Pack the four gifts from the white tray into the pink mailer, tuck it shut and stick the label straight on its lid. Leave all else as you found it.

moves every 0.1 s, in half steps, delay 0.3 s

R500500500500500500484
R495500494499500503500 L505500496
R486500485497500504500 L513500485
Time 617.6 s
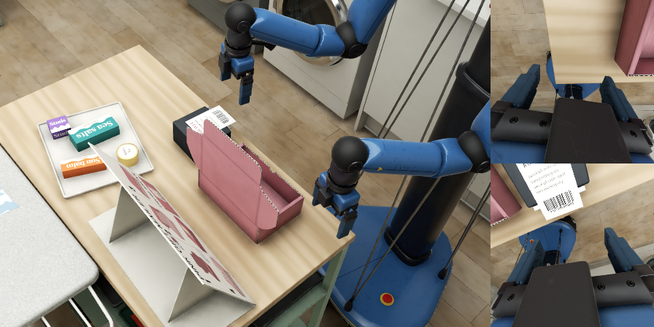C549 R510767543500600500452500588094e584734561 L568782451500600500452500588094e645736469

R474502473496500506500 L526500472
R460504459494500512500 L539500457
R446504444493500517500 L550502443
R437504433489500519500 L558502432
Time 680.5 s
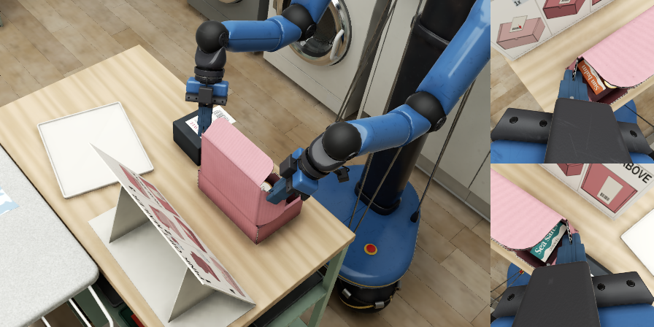C549 R492758492488586451403499523002e554733574 L531757447449586496491500600002e620733498

R508500494498546501500 L494500512502454499500
R510500497495536503500 L499500512499464503500
R512502501492526506500 L504502513496474506500
R515506508488516512500 L510504515493484512500
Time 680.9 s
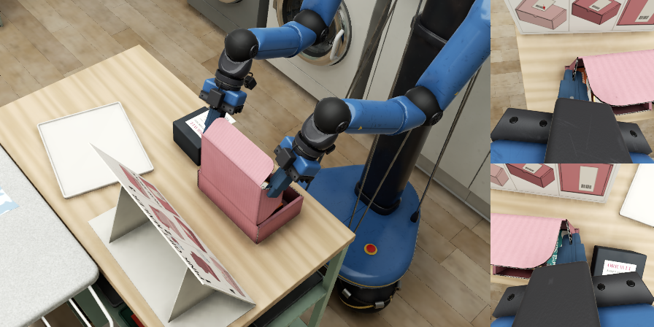C549 R495758491468586461422500563002e560735572 L530757450456586474449500586002e620735504

R518508514484508519500 L515508517488492517500
R522512518478502524500 L521512521482498522500
R526518521474500528500 L526518523478500528500
R526522523474500533500 L527522525475500532500
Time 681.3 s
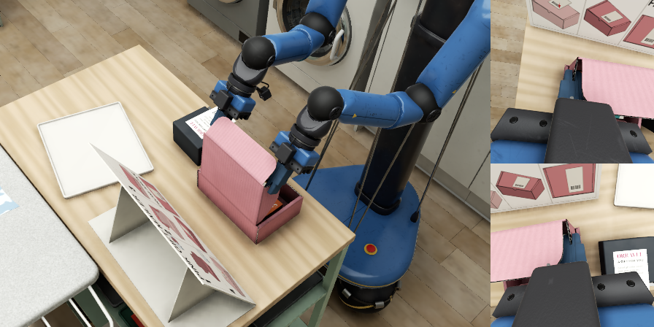C549 R498758492455581462435500576002e567739578 L531758453455581461434500575002e626739510

R527524525474502533500 L527524525474500530500
R524528522473502531500 L526528521474500530500
R520530519474500530500 L524530517474498530500
R518528518478500528500 L520528515478498528500
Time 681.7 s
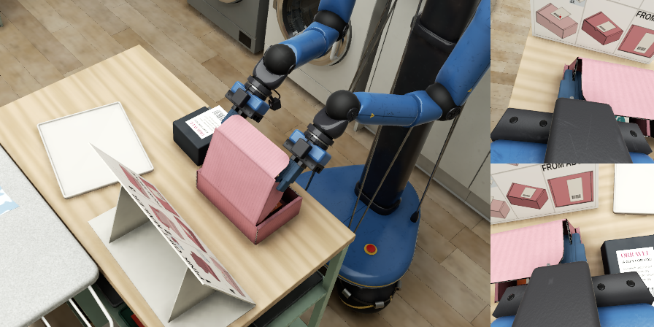C549 R503762496439559448435500576002e580745596 L536762458439560447434499575002e646745520

R514528515479502526500 L517528512481500525500
R511526513482502522500 L513526509482500522500
R509522509484500517500 L511524508486500518500
R506518508488502512500 L508518507489500514500
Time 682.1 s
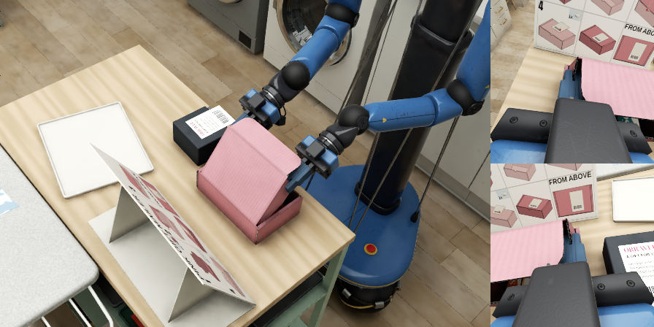C549 R507768500428532438435500576002e587746608 L541768462429533438434499575002e659746525

R504514505492502511500 L505514506494500510511
R503508501 L504510503496500506500
R502504499498500501500
hold
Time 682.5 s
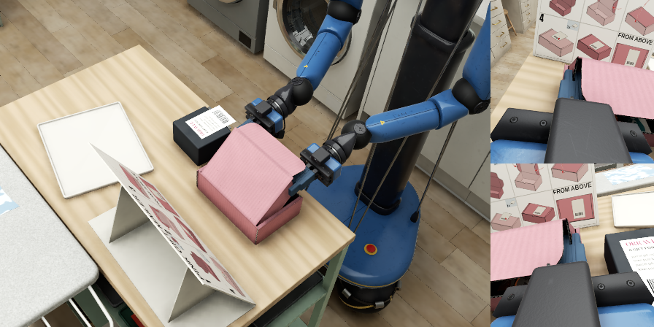C549 R509773502425515436435501576002e588745610 L543772463426516435434499575002e661745526

R500502500502500499500
L500500500
R500502500
hold
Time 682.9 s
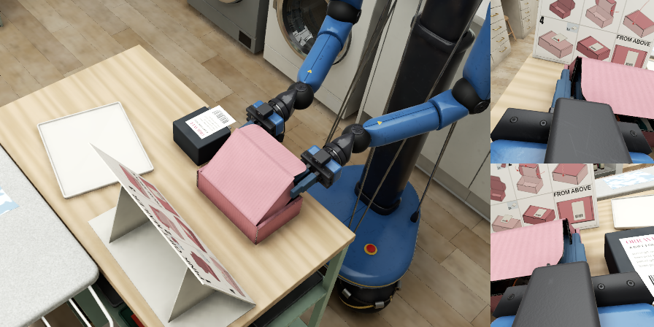C549 R510773502425513435435501576002e588745609 L543773464425514435434499575013e661745526

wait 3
L499500498
hold
hold
L511498510
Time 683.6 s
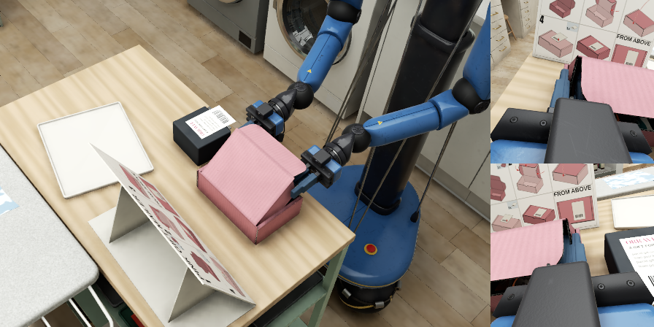C549 R510773502425513435435501576002e588745610 L543773464425514435434499575013e661745526

L526496521
L542496533503502496500
L552498535505504493500
L543506521507506486500
L529512506508508480500
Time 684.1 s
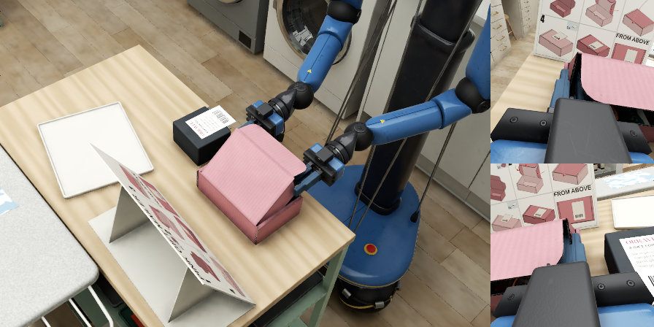C549 R510773502425513435435501576002e588745610 L547772467425515435434499575013e667745528

L520514495510510480500
L513510489510512480500
L510506489508514479500
L508504485506514480500
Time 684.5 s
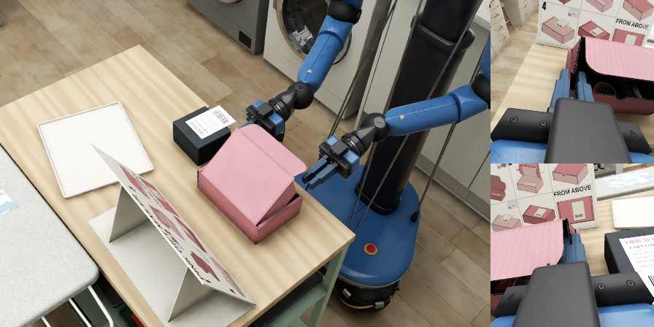C549 R510773502425513435435500576002e588745609 L556774471425528440438502579013e675744531

L505498478506518480500
L498486472505524478500
L487470464502532477500
L477456458499540479500
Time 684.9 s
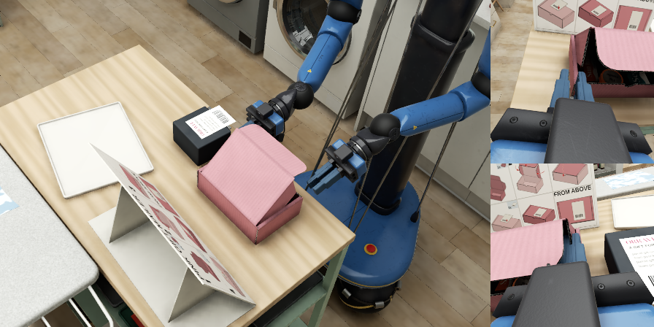C549 R510773502425513435435500576002e588745609 L558775468425543450447506585013e672744533

L465444459494548483500
L455444466495552485500
L445452478498554486500
L439462489499554489500
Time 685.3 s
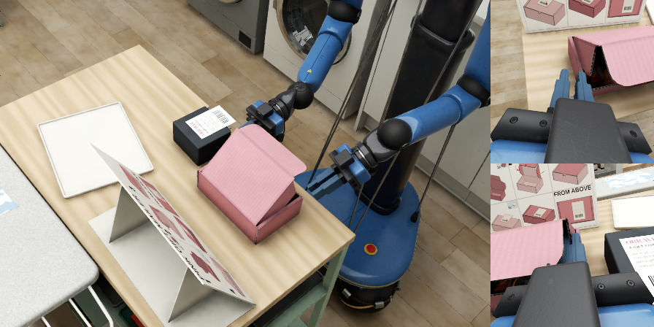C549 R510773502425513435435500576002e588745610 L555767459422555471473512596013e658746526

L435476502504554489500
L432490515507552486500
L431502527508550485500
L434514534508550485500
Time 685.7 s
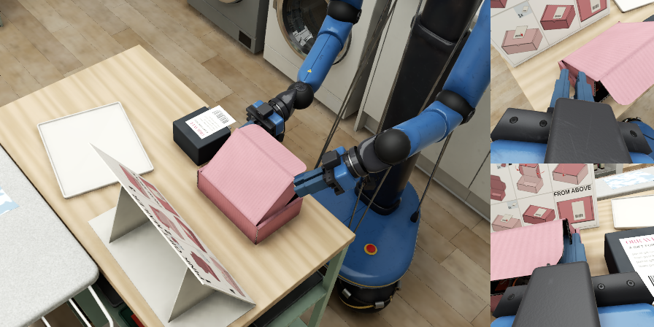C549 R510773502425513435435500576002e588745610 L542758455422562503515515598013e639742506

L450526539509544487500
R499502498502500499511 L468536540508534489500
R500502500 L491536531505518493500
L507528519
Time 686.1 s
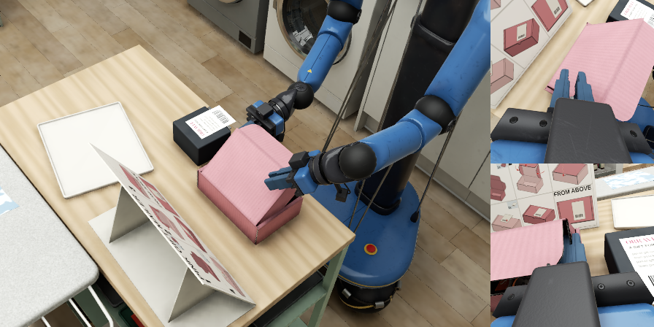C549 R510773502425513435435500576002e588745610 L527759461437569535553505585013e621732493

L510516506499500498500
hold
hold
hold
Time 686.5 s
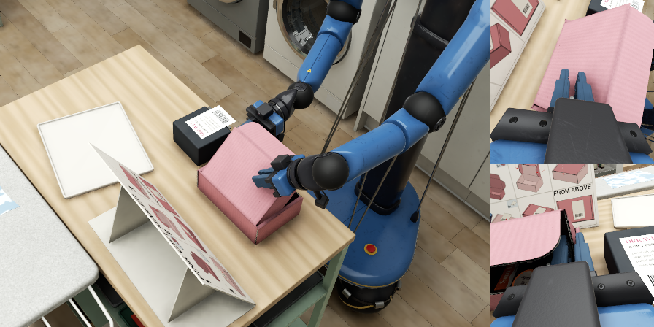C549 R510774502425513435435500576013e588745610 L525766467445570545563500578013e619731492

hold
R514496511
R529494524
R549492538501500497500
R565488547505502496500
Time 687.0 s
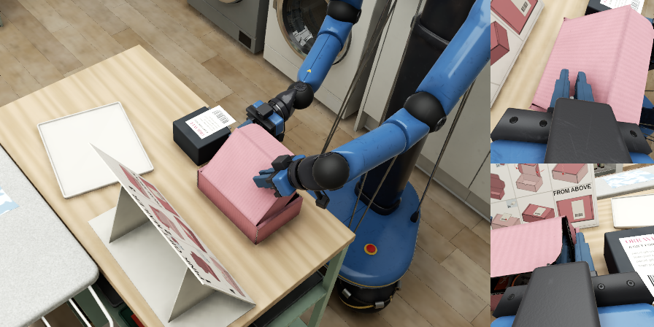C549 R510773502425514436435500576013e589745611 L525766468445570545563500578013e619731492

R570484535515502489500
R570482515522502481500
R565478498525502474500
R555466471527500469500 L502502499500500500500
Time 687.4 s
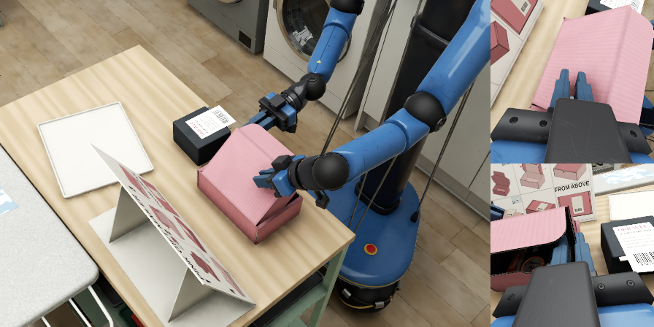C549 R522771511425518437436500577013e592744623 L525766468445570545563500578013e619731492

R543458451526498467500
R525468450520496473500
R510480464513496481500
R501490484
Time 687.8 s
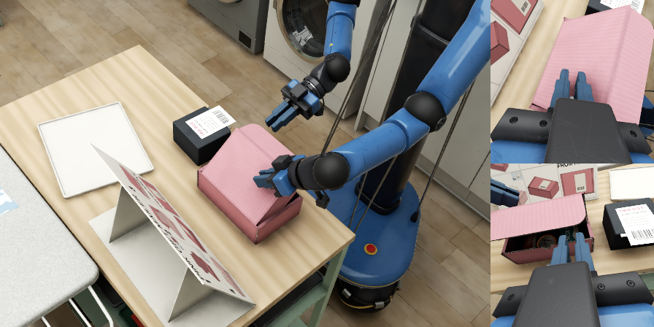C549 R535765509431545443436498577013e588745618 L525766468445570545563500578013e619731493

R500496496
hold
hold
R494510496
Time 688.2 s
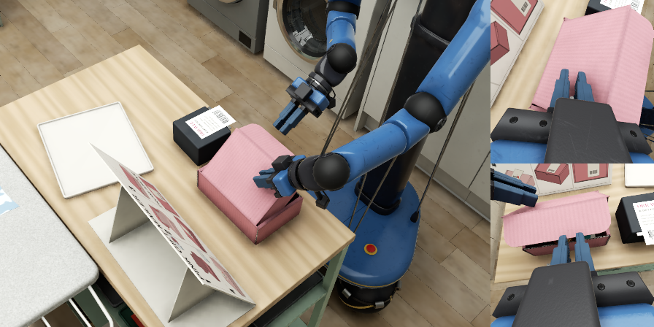C549 R538761502438557446434500575013e587745611 L525766468445570545563500578013e619731493

R490520494
R489518490
R487514491
R489514492
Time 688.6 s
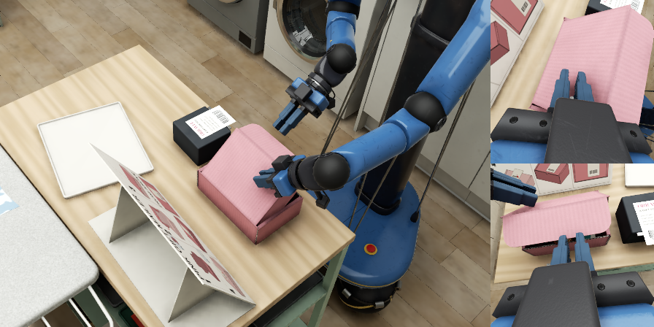C549 R537763502438557446434500575013e587745610 L525766468445570545563500578013e619731493

R495518494
R494522492
R490526489
R485528487
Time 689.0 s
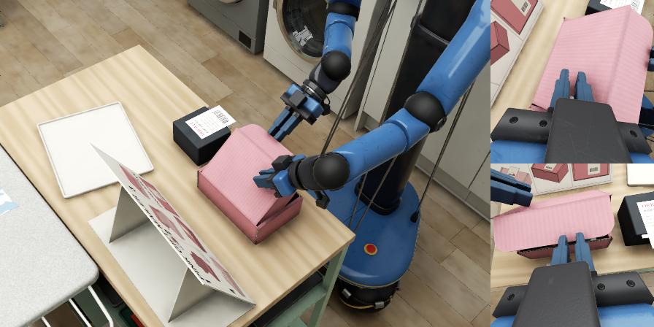C549 R534766500438557446434500575013e587746609 L525766468445570545563500578013e619731493

R484526485
R484522485
R484516485
R485512487
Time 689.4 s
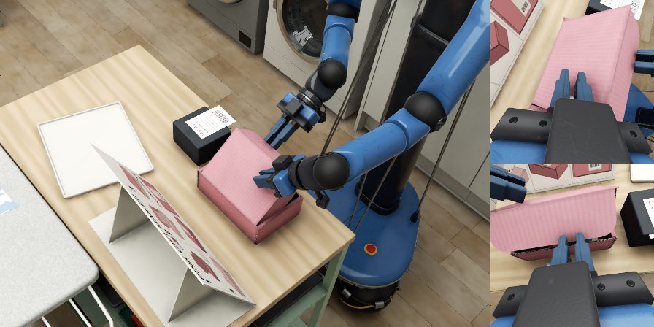C549 R532772498438557446434500575013e586746607 L525766468445570545563500578013e619731493

R488512488 L502502499
R493514495 L505506502
R500516500 L506512504
R504522503 L508516507
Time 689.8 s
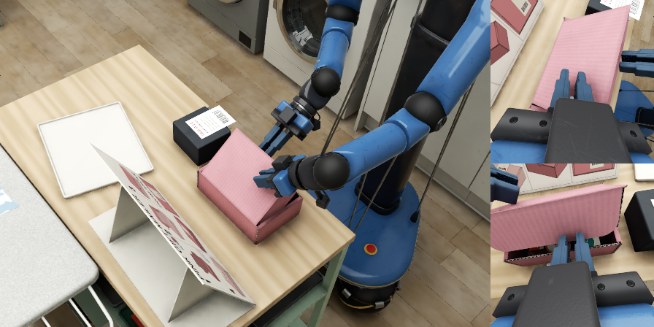C549 R529776495438557446434500575013e586746604 L525766468445570545563500578013e619731493

R504526503 L508518507
R501524502 L507520505
R500520500 L507520505
L505520506
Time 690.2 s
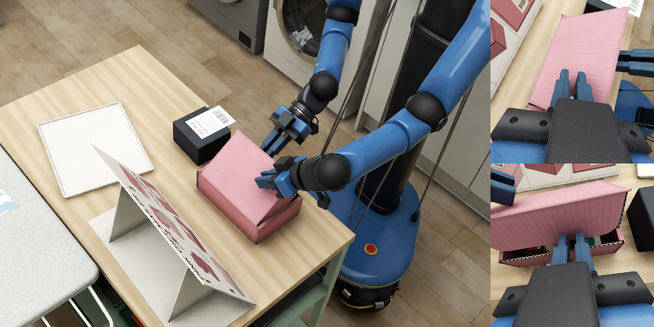C549 R529780495438556446434500575013e586746604 L527769469445570545563500578013e620732494

R500502500 L504518505
R504496505 L504516505
R511488510 L504516505
R519482516 L504520505
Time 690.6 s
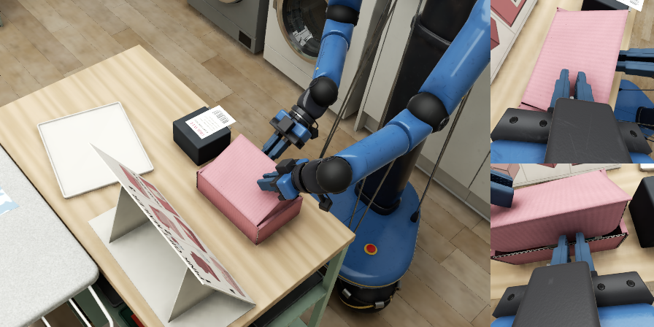C549 R529783496438557446434500575013e586746605 L528773470445570545563500578013e622733495

R523480520 L504524505
R524478522 L504524503
R523478520 L504524505
R519482516 L511522515
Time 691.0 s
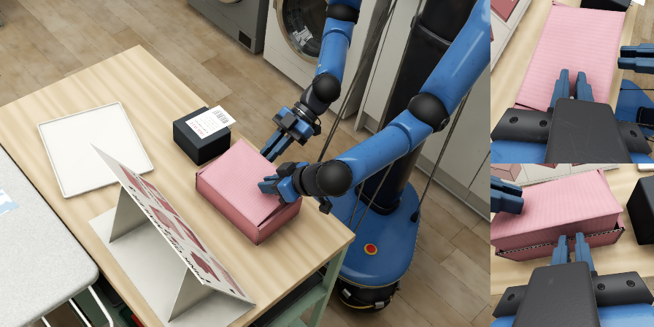C549 R532780498438557446434500575013e587746609 L529777471445570545563500578013e623734496

R515486513 L518518523
R511490510 L512512516
R508494507 L505508506
R504496503
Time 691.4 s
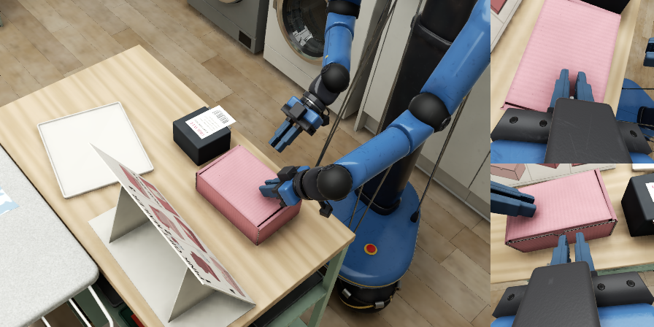C549 R537776502438557446434500575013e588745613 L531781473445570545563500578013e625736498

hold
hold
hold
R495504509505502491515 L501488502
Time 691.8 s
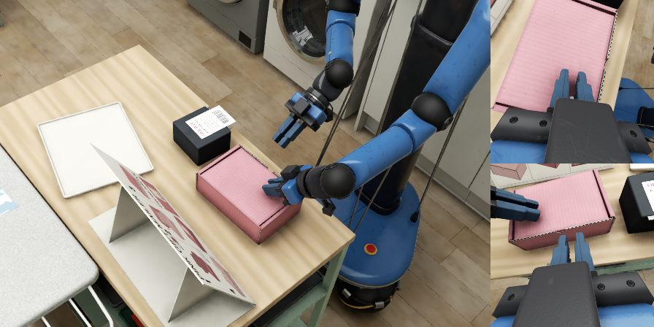C549 R539774504438557446434500575013e588745614 L532782474445570545563500578013e626736499

R489508519510506484500 L498470501
R483512530514510473500 L494446501
R480516541515512462500 L485430501496502497500
R478516546513512454500 L453436505492506493500
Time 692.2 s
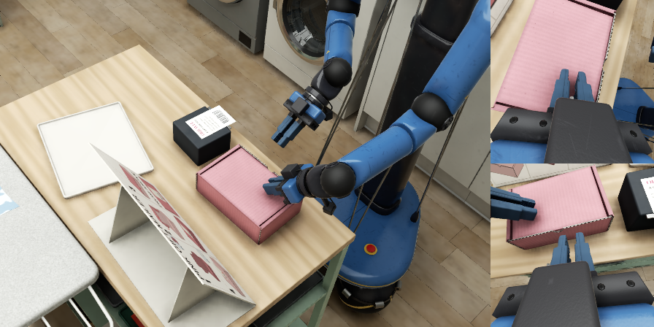C549 R537775506440562450436501577013e588745613 L532779474445570545563500578013e626736499

R477516549509510449500 L424450508490512489500
R474516548502510448500 L415466508489512487500
R475514545495510449500 L421476507489510487500
R477512544490510452500 L443484505491508491500
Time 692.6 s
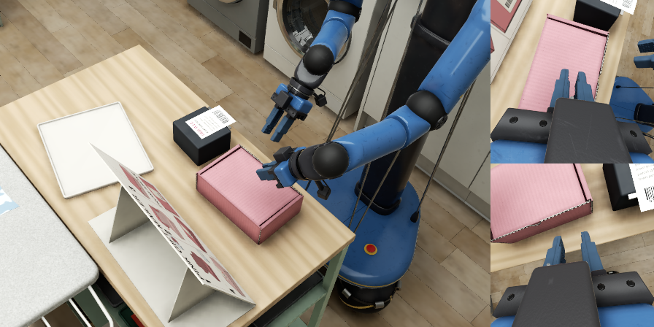C549 R533779516462584461445514582028e588745610 L523766475450575544567500575013e616731496

R479510543484510452500 L466490503493506495500
R480508541478510455500 L487494502
R477506540474510459500
R474504539468512465500 L500498500500500500500
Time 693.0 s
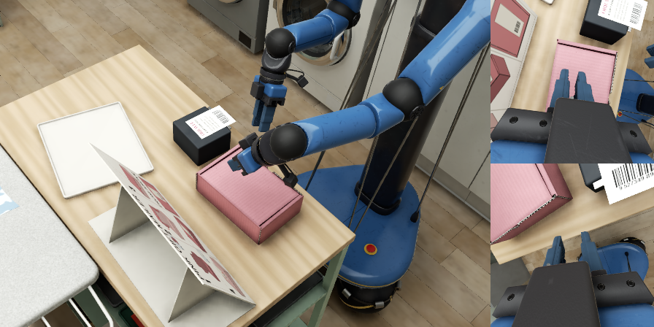C549 R527782526493589455462539584028e587746607 L509763476459581542571500570013e602720492

R473504535461514470500
R470502534457516476500
R470500534456518481500
R471500532456520486500
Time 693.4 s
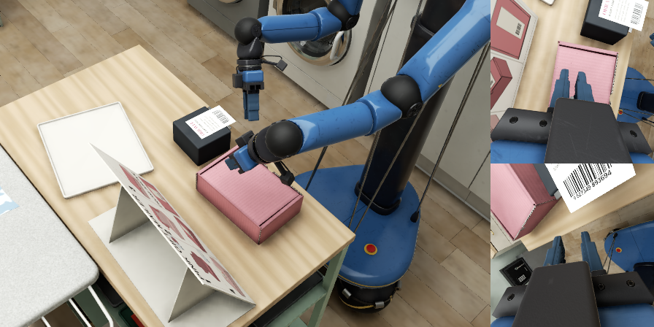C549 R521783534511574434484567573028e587746607 L509762476460582541572500570013e601719492

R471498532454522491500 L503500501
R469496533454524496500
R468498531455526499500
R468498531459526502500
